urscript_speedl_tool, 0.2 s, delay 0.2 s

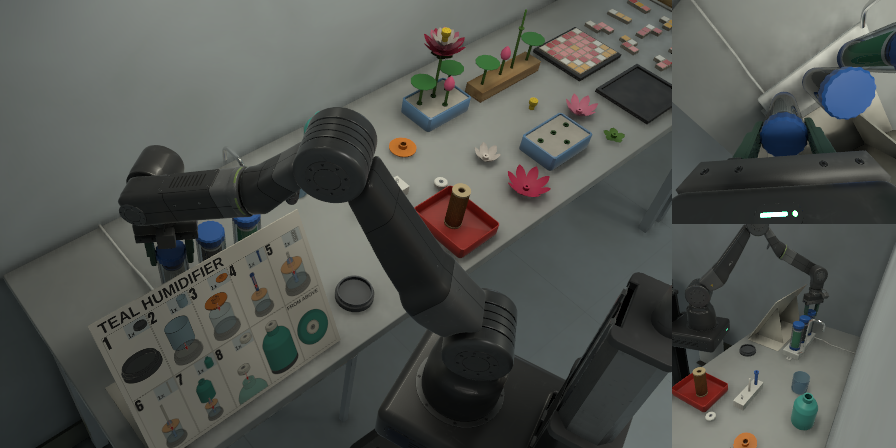R -248 1088 853, 0 100 0, 99 0 16, 57. Base. Camera 1251, 4 75 66, 100 -6 0

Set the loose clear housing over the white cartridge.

speedl(in_tool([0.001, 0.001, 0.002, 0.00, 0.00, 2.12]), a=5)
rq_move(145)
set_base([0.000, 0.000, 0.00])
